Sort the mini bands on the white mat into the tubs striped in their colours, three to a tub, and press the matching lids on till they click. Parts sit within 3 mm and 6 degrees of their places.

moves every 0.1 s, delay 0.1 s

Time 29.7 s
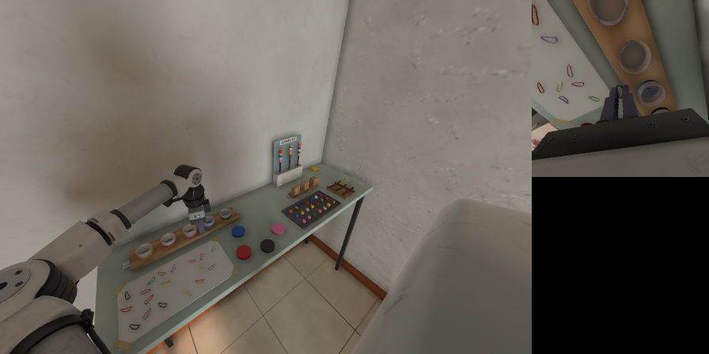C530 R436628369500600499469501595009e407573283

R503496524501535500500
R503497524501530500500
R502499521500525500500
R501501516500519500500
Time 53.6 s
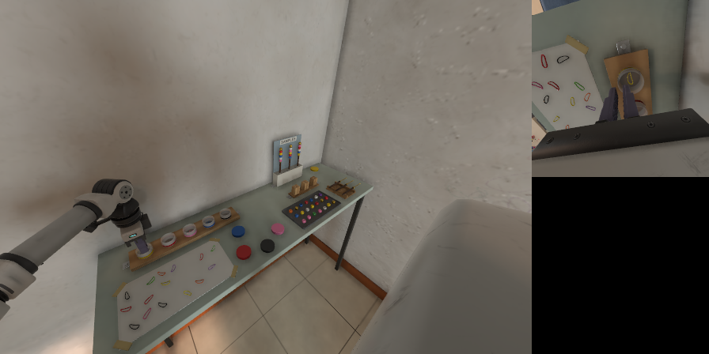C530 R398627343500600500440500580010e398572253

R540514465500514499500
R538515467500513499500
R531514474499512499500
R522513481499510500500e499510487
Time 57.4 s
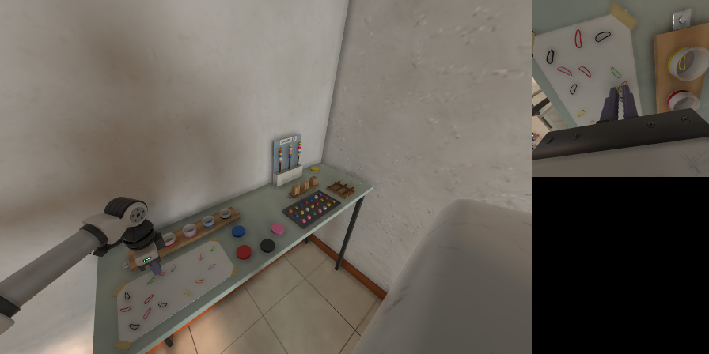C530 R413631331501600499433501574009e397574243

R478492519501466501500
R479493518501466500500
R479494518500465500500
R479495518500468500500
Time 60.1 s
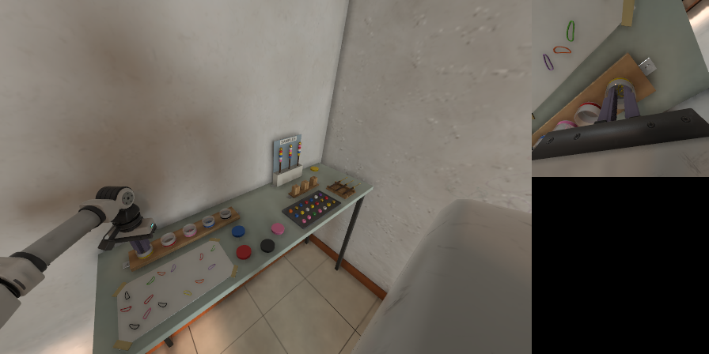C530 R393634348500600500402500481013e398573258

R502478497
R510482483500503500500e498493483
R519491467500507500506e496496468
R525500457500509500500e496499458
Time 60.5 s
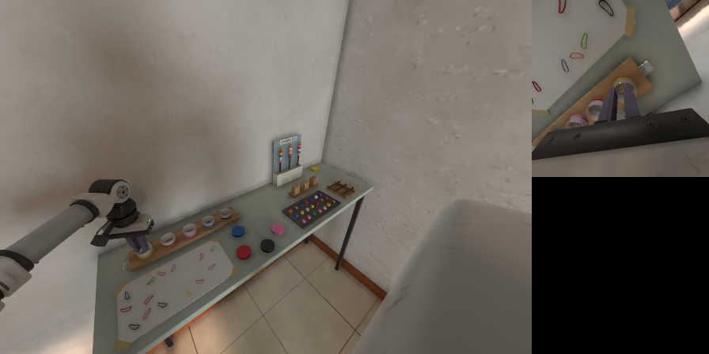C530 R395627343500600500401500484013e398570255

R527506453499508500500e498500455
R528510451499508500500e500502455
R529511451500508499500e502505454
R528511453500509499500e504505457
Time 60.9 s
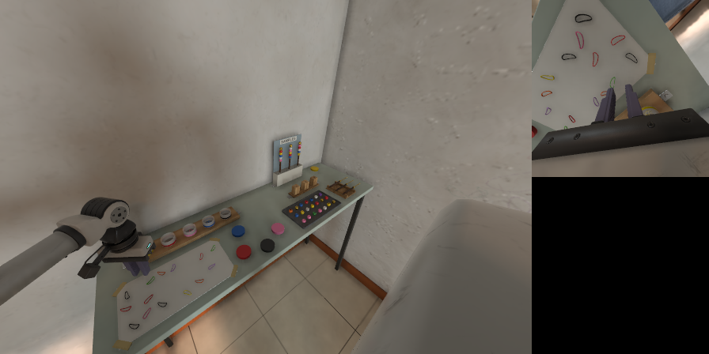C530 R407629323499600500400499496019e397569237

R527512456499509499500e505507460
R522511463499508499500e506505468
R516509473500506499500e506504475
R508507485e503505486
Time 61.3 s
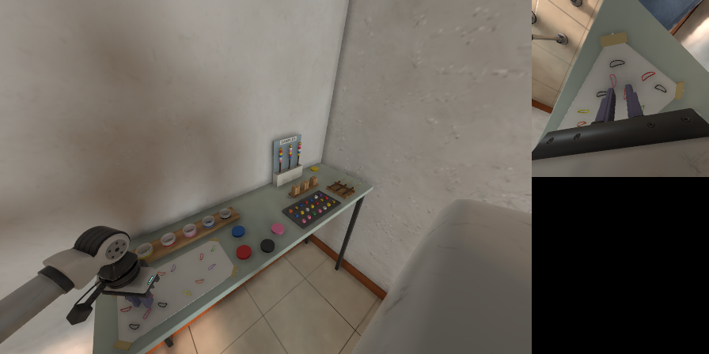C530 R417633307500600500400500508019e400572220

R503506495499501500500
hold
hold
hold
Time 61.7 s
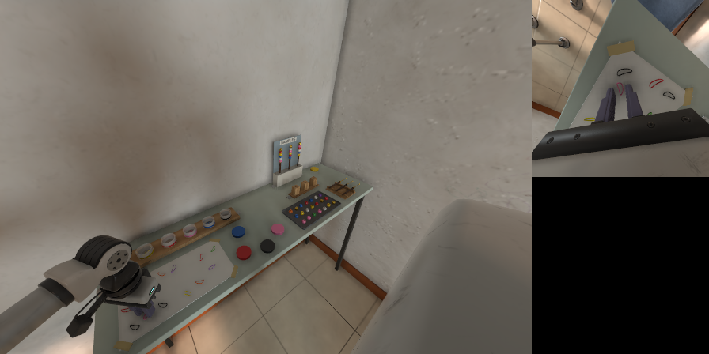C530 R419636304500600499400500510019e400573217

R500505500
R500509500
R500508500
hold
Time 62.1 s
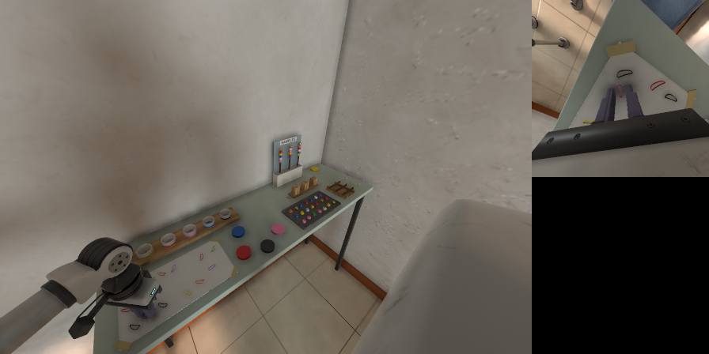C530 R419638304500600499400500510019e400574217

hold
R500500500501500500488
hold
hold
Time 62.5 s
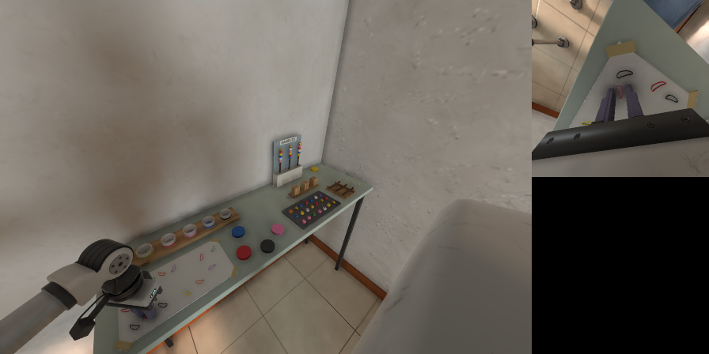C530 R419639304500600500400500510019e400575217

R500501500
hold
hold
hold
R500501500500500500497
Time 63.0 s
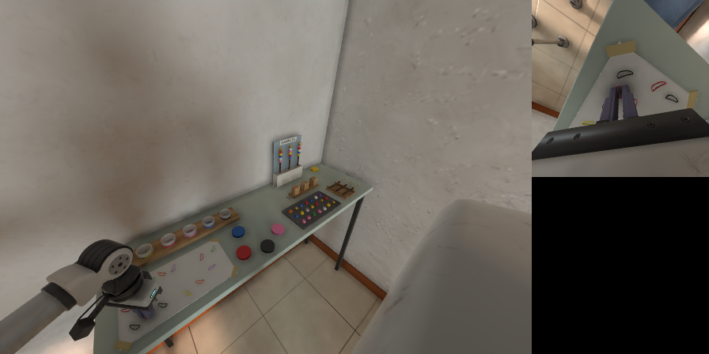C530 R419639304500600500400500510008e400575216

hold
R500501500500500500497
hold
R500499500
R500494500
R500488502500501500500
R501487515500509500500
R502490529500518500500
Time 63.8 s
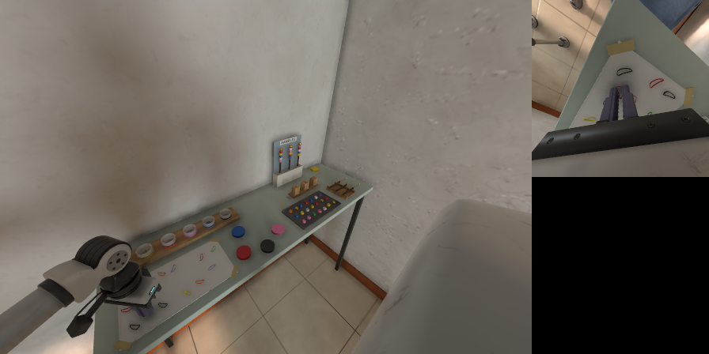C530 R419635305500600500401500511008e400574217

R502493538499525500500
R502494542500530500500
R503495543500534500500
R503496544500537500500
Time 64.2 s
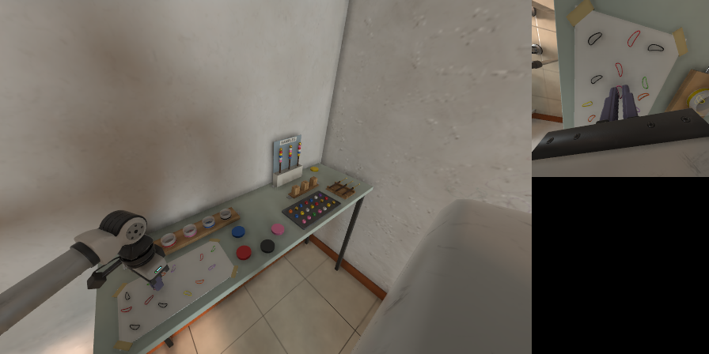C530 R419632322501600500413501548008e397573232

R503496544500538500500
R503496543501537500500
R503495543501537500500
R503495543501537501500
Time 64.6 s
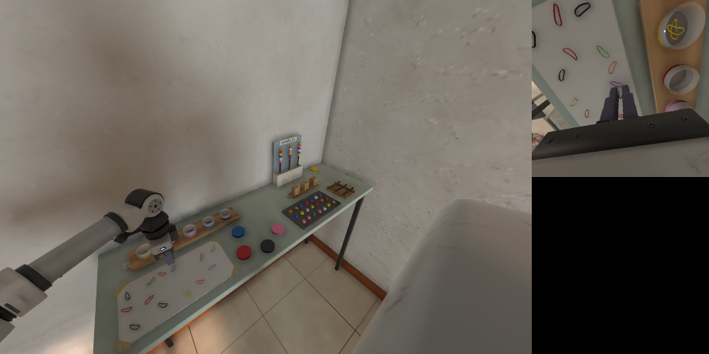C530 R421631340501600499451501587008e397574251

R503494544501537501500
R503494543500537500500
R503495542500533500500
R503497539501528500500
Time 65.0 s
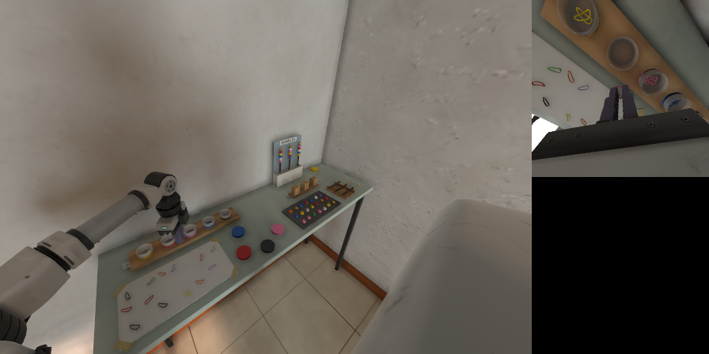C530 R422628358501600499502501600008e401574269

R502499532501522500500
R501501524500516500500
R501505513500509501500
R501509504
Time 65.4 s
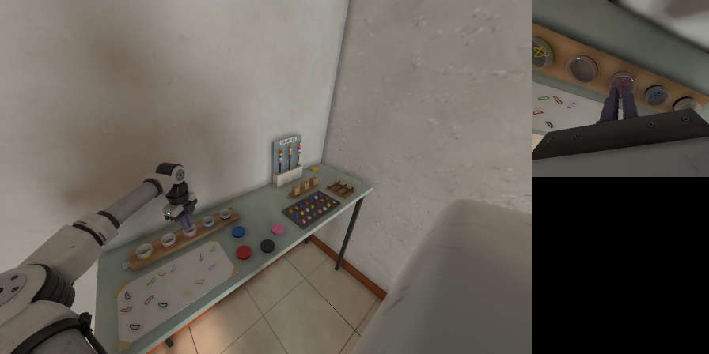C530 R422628371501600499531501595008e406574282

R500513500
R499516500
R500513500
R500508500
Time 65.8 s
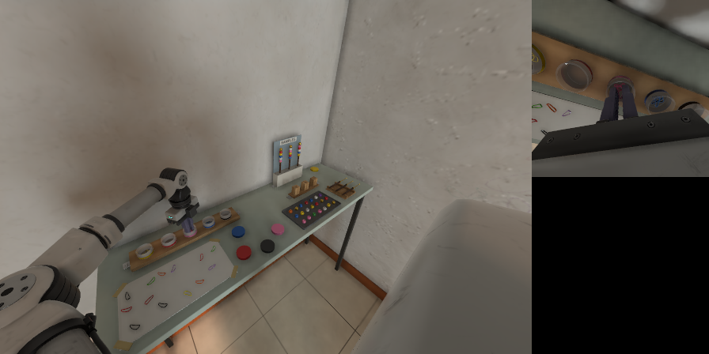C530 R422634371500600499532501595008e407577283

hold
hold
R500500500
hold
R500500500500500500504
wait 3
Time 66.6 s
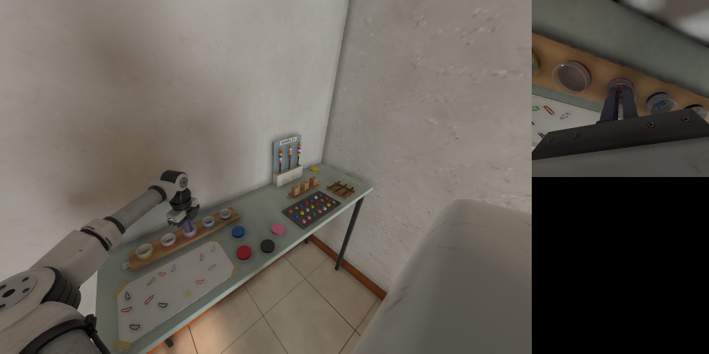C530 R422635371500600499532501595008e407578283

hold
hold
hold
R500497500
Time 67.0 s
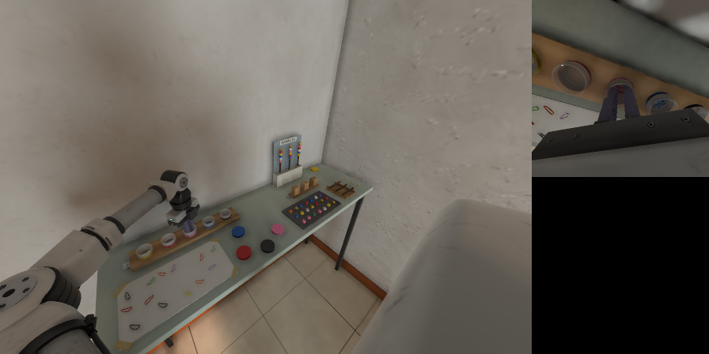C530 R422635371500600499532501595012e407578283

R500492500
R500484500
R501479497
R506483483e494496487
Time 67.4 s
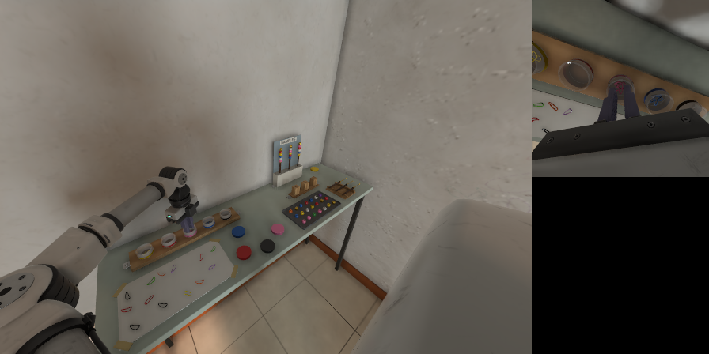C530 R422631371500600499532501595012e407576283

R511491468500499500506e488499474
R513500457500498499500
R515504453500498499500
R516508450500498500500
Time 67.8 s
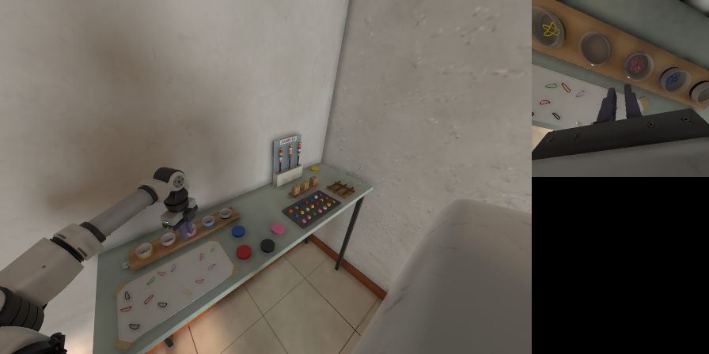C530 R427627357500600500530500595018e403574274

R516509450500498500500
R516510450499498499500
R517510451499498499500
R516510452499498499500
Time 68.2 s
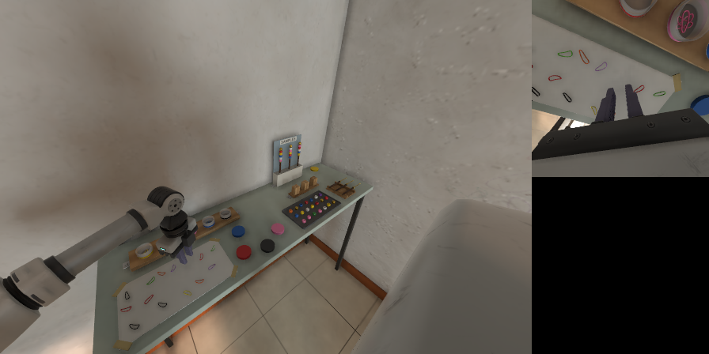C530 R434630337500600500528500596018e398575257

R515509455499498500500
R512508463499498500500
R509507473500498499500
R505506485
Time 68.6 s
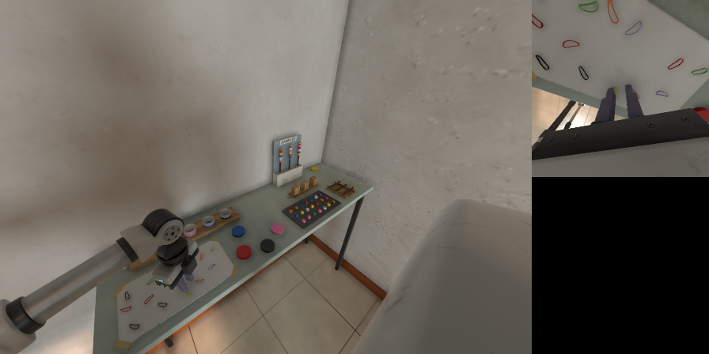C530 R440634320500600500525500597018e396576242

R502505495
hold
hold
R500500500
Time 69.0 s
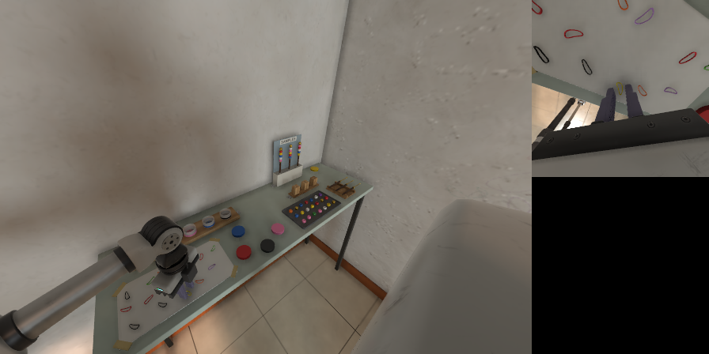C530 R441635317501600500524500597018e396578239

hold
R500501500
R500505500
R500509500
R500507500
R500503500
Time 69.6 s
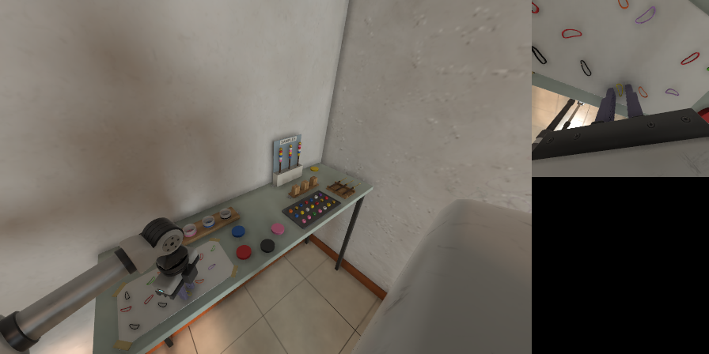C530 R441637317501600500524500597018e396579239

hold
R500500500500500501488
R500501500
hold
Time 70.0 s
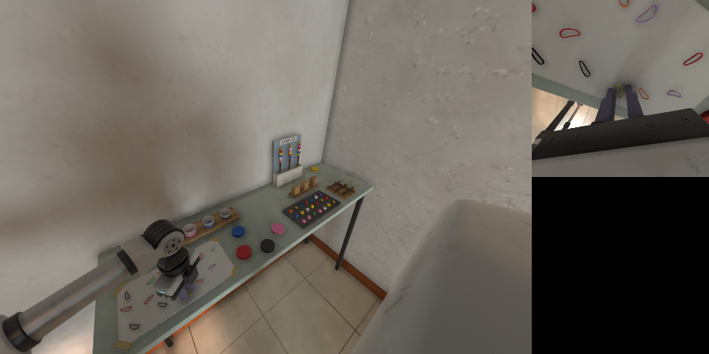C530 R441638317500600500524500597019e396579239

hold
hold
hold
hold
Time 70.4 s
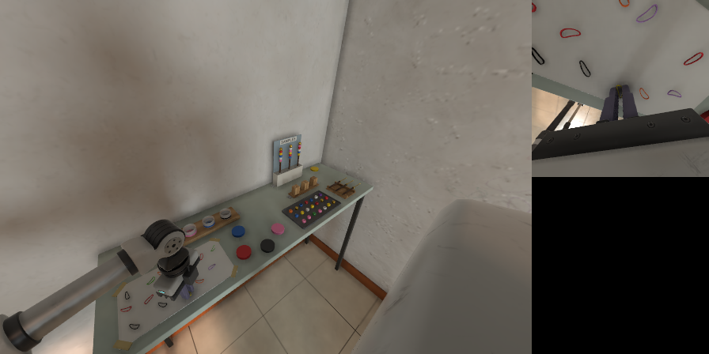C530 R441638317500600500524500597009e396579239

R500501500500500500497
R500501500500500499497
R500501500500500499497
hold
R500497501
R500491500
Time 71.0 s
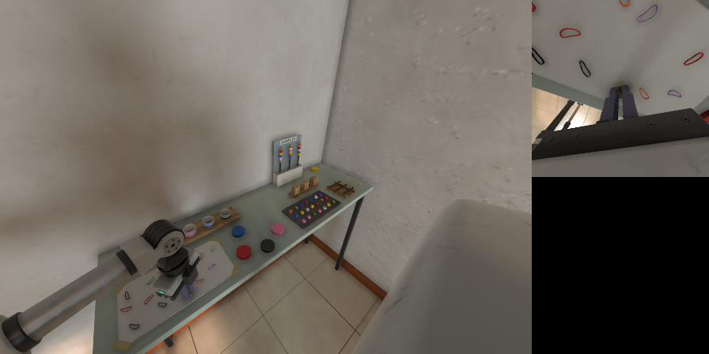C530 R441638317501600500524500597008e396579239

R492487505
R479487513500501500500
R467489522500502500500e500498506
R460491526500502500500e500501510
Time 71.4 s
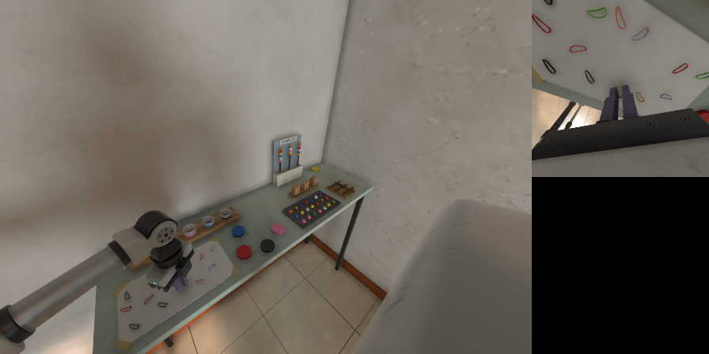C530 R435633321501600500525500597009e396577239

R458493528500502501500
R457493528500502501500
R457493528
R457493528501502501500
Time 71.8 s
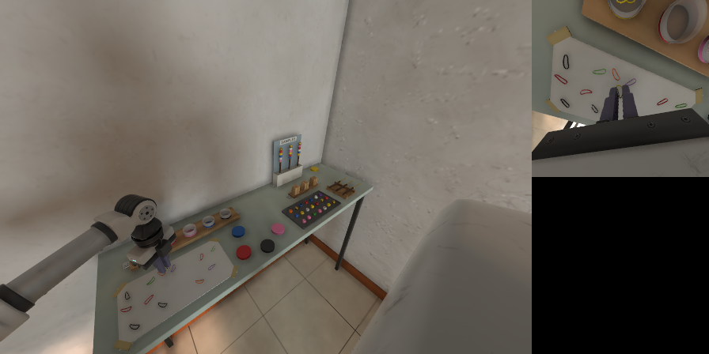C530 R417630332501600499528501596009e396577245

R458494528501502501500
R459495527500502501500
R463496523500502501500
R471499519
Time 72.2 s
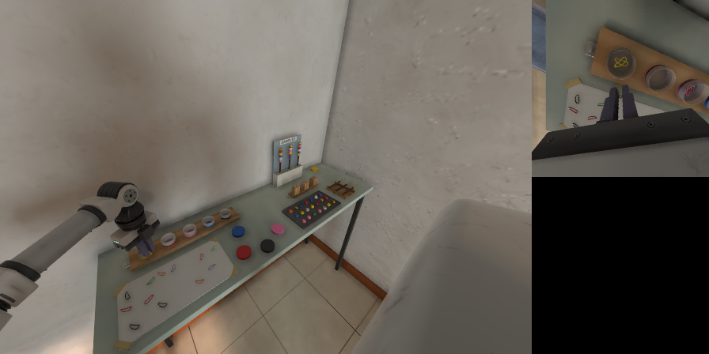C530 R399628344501600499531501595008e397575253

R481503512501501500500
R492507506
R498511501
R500515500500500501500
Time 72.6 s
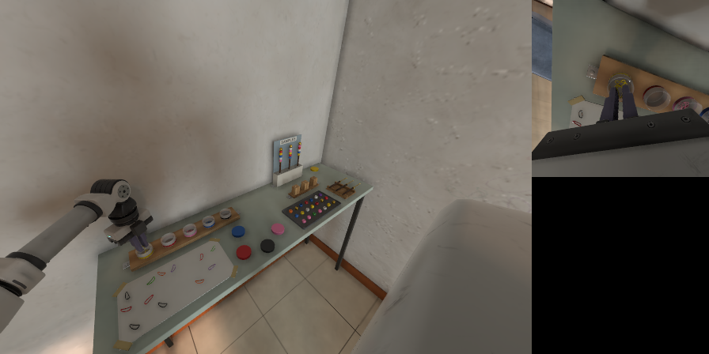C530 R393629348501600500532500595008e398576259

R500515500
R500511500
R500505500
R500502500
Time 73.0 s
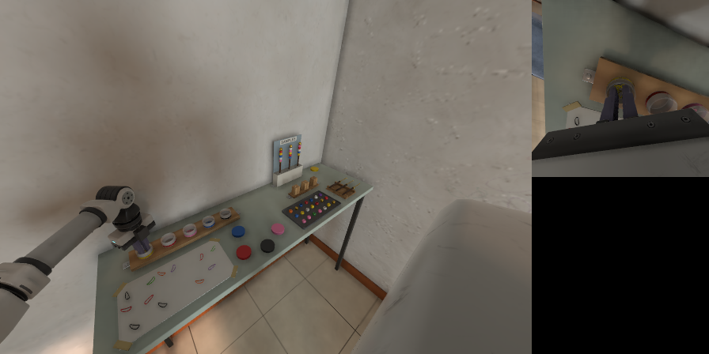C530 R393635348500600499532501595008e398579258

hold
hold
hold
R500500500500500500504
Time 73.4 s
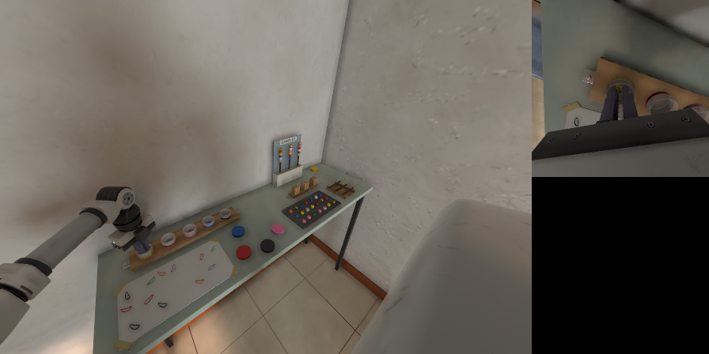C530 R393635348500600499532500595008e398579258

hold
hold
hold
hold
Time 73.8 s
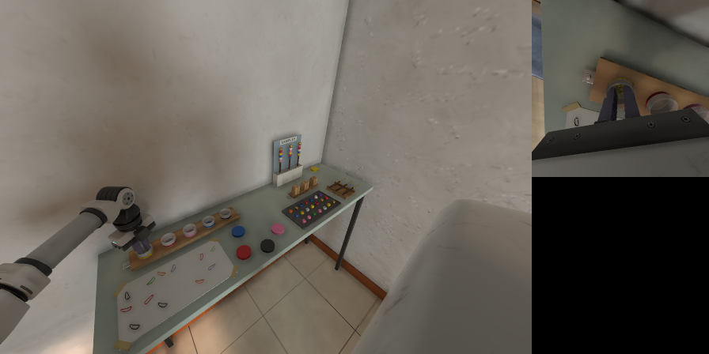C530 R393635348500600499532500595012e398579258

hold
R500496500
R500492500
R500484500
R501479498500499500500
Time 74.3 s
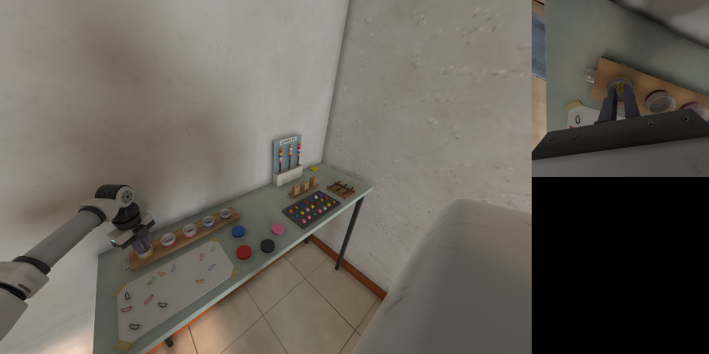C530 R393633348500600499532500595012e398578258

R504483484500492500500
R508493469500485500506
R509501459500482500500
R510506455500481500500
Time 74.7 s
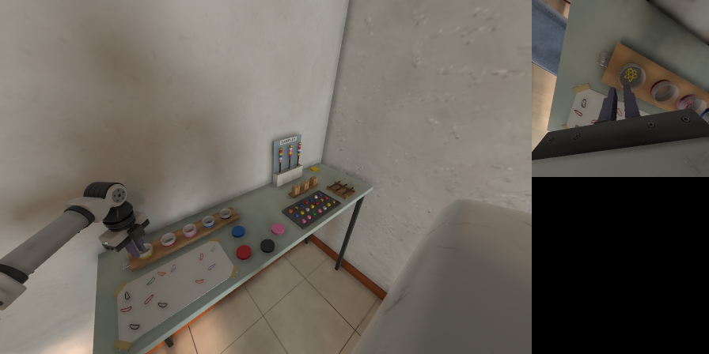C530 R395627339500600500518500598012e397574252

R511509454500481499500e499508454
R511511454499481499500
R511512455499481499500
R510512458500481500500
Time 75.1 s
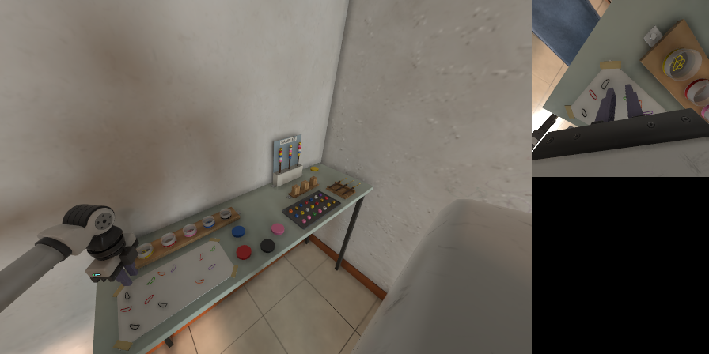C530 R400631320500600500490500600018e397577233

R508510466500483500500
R506508475499486499500
R503507487499491499500
R501506496
